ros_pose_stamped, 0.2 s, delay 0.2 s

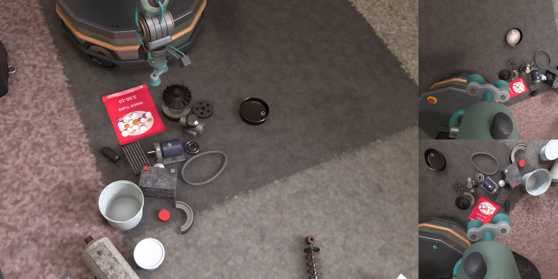R 333 -474 399, 0 0 -100, 0 -100 0, 40. L 452 -79 424, 0 0 -100, 0 -100 0, 40. Camera 656 -1117 1329, -12 48 -87, 93 36 7
right_pose: {position: {x: 0.3326, y: -0.4736, z: 0.3993}, orientation: {x: -1.000, y: 0.000, z: 0.000, w: 0.000}}
right_gripper: {position: 0.0400}
left_pose: {position: {x: 0.4519, y: -0.0788, z: 0.4240}, orientation: {x: -1.000, y: 0.000, z: 0.000, w: 0.000}}
left_gripper: {position: 0.0400}

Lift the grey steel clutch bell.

right_pose: {position: {x: 0.3371, y: -0.4695, z: 0.3942}, orientation: {x: -1.000, y: 0.017, z: 0.000, w: 0.000}}
